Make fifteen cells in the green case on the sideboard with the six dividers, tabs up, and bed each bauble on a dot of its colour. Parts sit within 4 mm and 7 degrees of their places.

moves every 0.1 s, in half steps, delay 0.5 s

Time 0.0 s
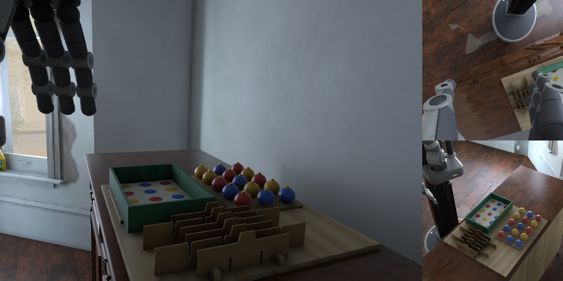C510 R452501337500600500502500600152t500408676i530590678m500590678r470590678e373399385

hold
B502500505
B507500516
B513500532
B520501546
R504500505 B525501558
B527502563
B528502568
B528502566
B527502561
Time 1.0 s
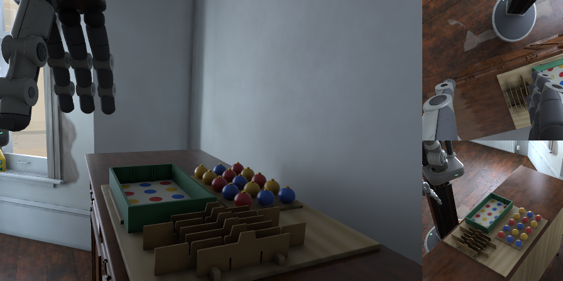C510 R461501345500600500495500600152t500408676i530590678m500590678r470590678e376399387

B523501553
B518501540
B512501527
R497500497 B505500512
R498500494
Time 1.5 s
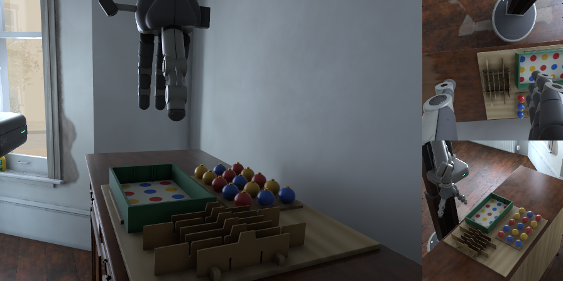C510 R487501380500600500470500595152t500408676i530590678m500590678r470590678e395399399

hold
hold
hold
hold
hold
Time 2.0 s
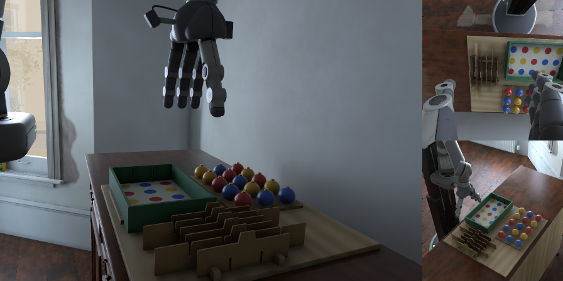C510 R496502398500600500460500591152t500408676i530590678m500590678r470590678e404399408

hold
Ri500505498r500505498
Ri500516492r500516492
Ri500522488r500522488
Ri500523486r500523486
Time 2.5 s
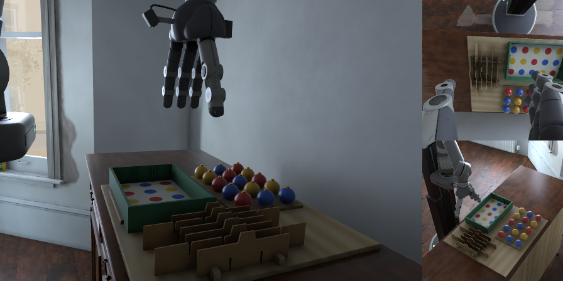C510 R496501397500600500460500591152t500408676i530590678m500590678r470590678e403399408

Ri500516489r500516489
Ri500513490r500513490
hold
Ri500505496
R500502500500502500500t500503500i500502498m500497500r500502498
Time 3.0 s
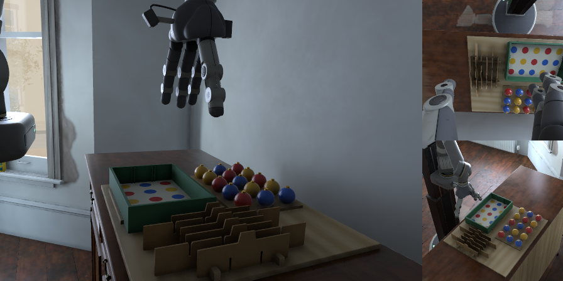C510 R496501397500600500460500591152t500408676i530608670m500590678r470608670e403399408

R503510501500512500500t500512500m500489500
R508522503500522500500m500488500
R510528504500528500500t500510499m500489499
R509528505500528500500t500508499m500490499
R508526503500528500500t500507500m500489500
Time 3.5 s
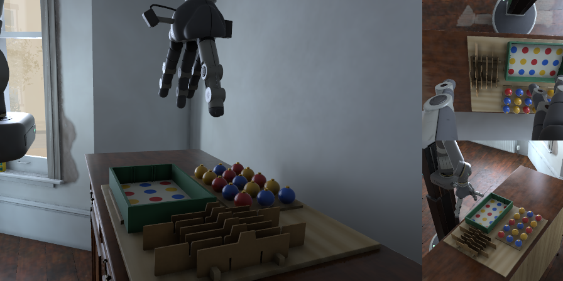C510 R496502397500600500460500592152t500408676i530624657m500589678r470624658e404399408

R508526503500528500500t500507500m500488500
R509526505499528498500t500507500m500488500
R509526505499530498500t500507500m500488500
R508526503500528500500t500508500m500488500
R508528503500528500500t500508499m500488500
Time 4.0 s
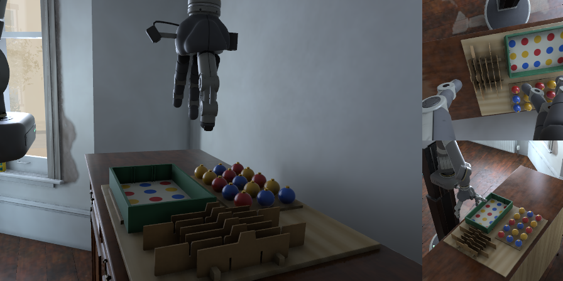C510 R498508398500600500482500598126t500423676i530624657m500572678r470624657e407400408

R510528502500528500500t500509500m500488500
R508526503500528500500t500509500m500488500
R509526505499528498500t500510500m500488500
R509526505499528498500t500510500m500488500
R508526503502528499500t500510500m500495500
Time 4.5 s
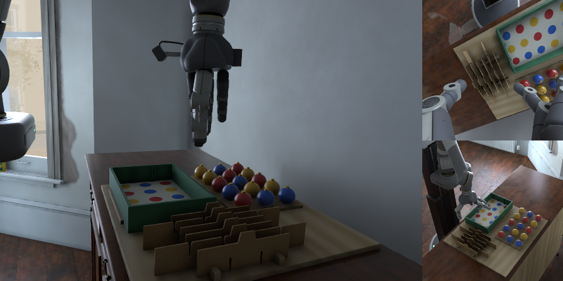C510 R501516399500600500513500599095t500434676i530624657m500552678r470624657e413403408

R508526503502528499500t500511500m500495500
R510526502500528500500t500512500m500496500
R509528505500528500500t500512500
R509528505499528498500t500512500
R508526503499528498500t500502499m500495499
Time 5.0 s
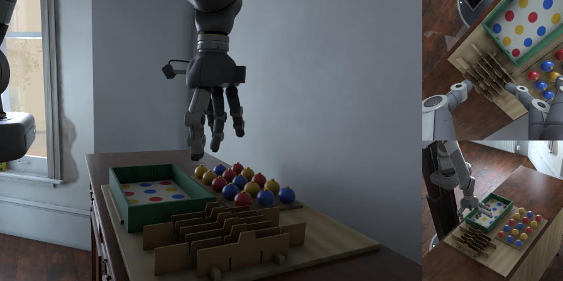C510 R503524400500600500540500592066t500447676i530624657m500536678r470624657e418405408

R508526503500528500500t500508498i500496504m500485496r500496504
R509526505500528500500t500502500i500501500m500499500r500501500
R509528505500528500500t500509499i500497503m500493498r500497503
R508526503499528498500t500502501i500501499m500508502r500501499
R508526503499528498500
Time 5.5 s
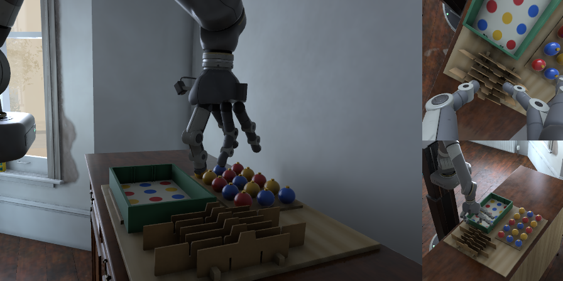C510 R506532401500600500564500577046t500462676i530624657m500531678r470624657e424408409

R508526503500528500500i500504496r500504496
R509524505500526500500
R506522504500522500500
R503514501500514500500i500504496r500504496
hold
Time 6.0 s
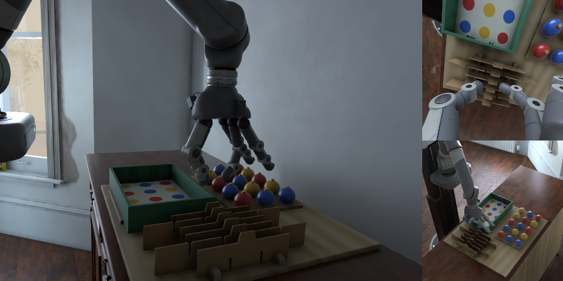C510 R508538402500600500581500558036t500467675i530622660m500526677r470622660e428411410

Ri500503497
Rr500503497
R500500500
R500512500
R500528500i500503497
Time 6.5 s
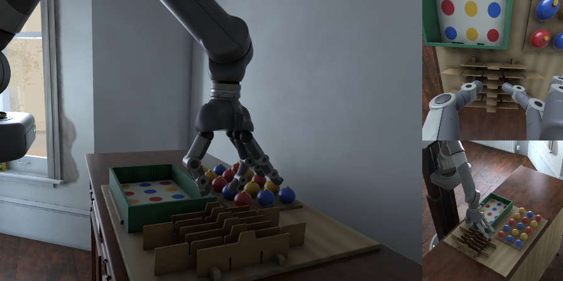C510 R510544403499600500591501541042t500466676i530622660m500531678r470622660e433414412

R500534500r500503497
R502534499
R500530500i500503497
R500524500501500497500r500503497
R498516501i500503497
R498510501i500503497r500503497
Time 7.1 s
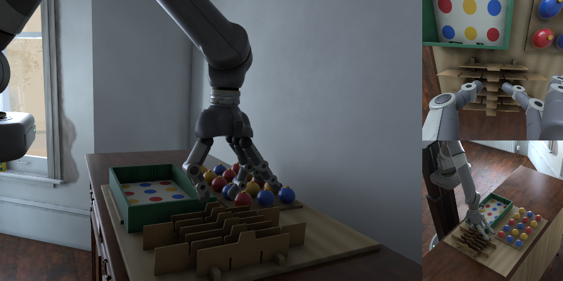C510 R510548403499600500591501541042t500466676i530620661m500531678r470621660e434415412

R500506500i500503497r500503497
Ri500503497r500503497
Rr500507494
Rt500504500i500508493m500497500
Rt500505500m500495500
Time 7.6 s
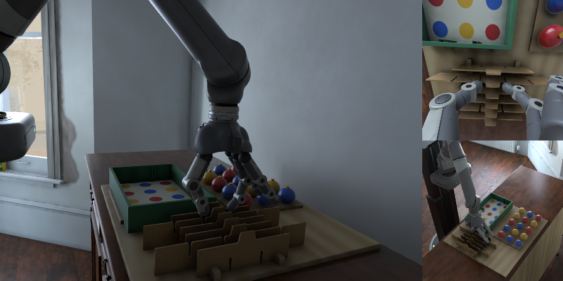C510 R510555403500600500591500541042t500466676i530618663m500531678r470619662e438418411

Rt500505500r500503497
Rt500505500m500495500
Rt500505500m500495500
Rt500505500m500495500
Rt500505500m500499500
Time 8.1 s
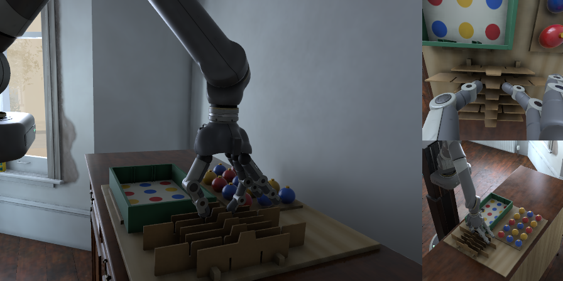C510 R510555403500600500591500541039t500467676i530618663m500530678r470623658e438418411

Rt500503499m500496499r500499501
Rt500505498i500500499m500491497r500494505
Rt500508497i500496503m500485495r500493506
R501498502i500493506m500486495r500492506
R500490500t500509497i500494505r500492506
R500480500i500496503r500492506
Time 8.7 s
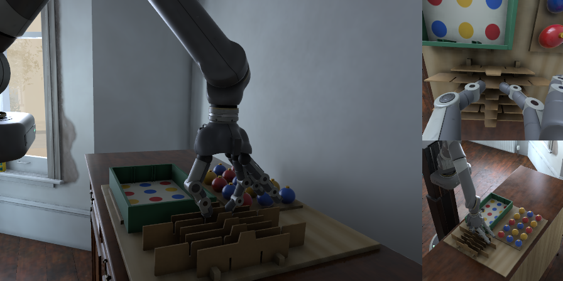C510 R510555403500600500591500541028t500474676i530621660m500525678r470625657e438418411

R500464500i500496503r500492505
R500448500i500497502r500492505
R500436500r500492505
R498432501r500492505
R500442500i500499500r500492505
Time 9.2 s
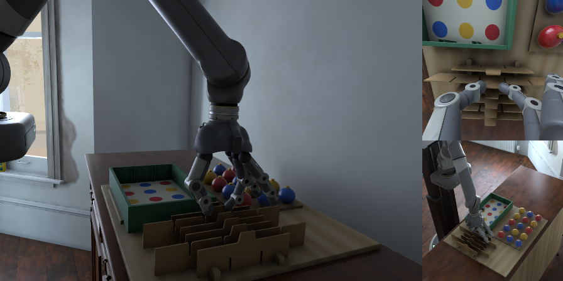C510 R510554403500600500591500541025t500474676i530612667m500523678r470615665e437418411

R500456500i500499501r500493504
R500476500i500497501
Ri500496502
hold
Ri500495503
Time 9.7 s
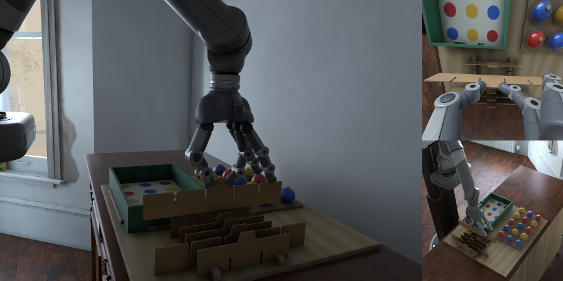C510 R510538403501600500591499541025t500474676i530608670m500523678r470602673e430412412

R499500503500498500500
R491500515500488500500
R481500527500474500500
R475498534500468500500
R474498537502466499500
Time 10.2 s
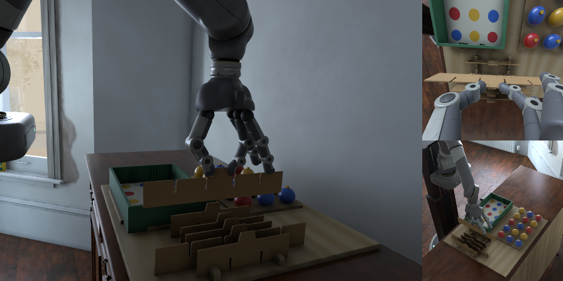C510 R510534403500600500591500541025t500474676i530604672m500523678r470597676e427410412

R475500539502466499500
R476500536500466500500
R475500539501466502500
R475500539503466501500
R474500537502466499500
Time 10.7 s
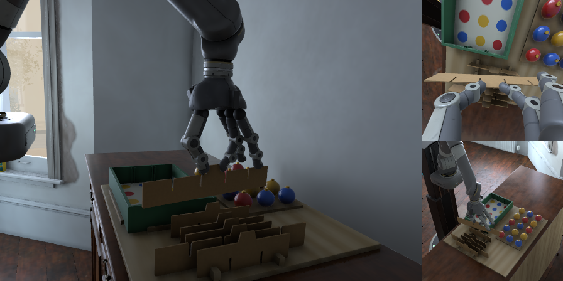C510 R505534409501600501581499559025t500474676i530600675m500523678r470597676e425408413

R474500537502466499500
R475498539502466499500
R475500539503466501500
R474500537503466501500
R476500536502466499500
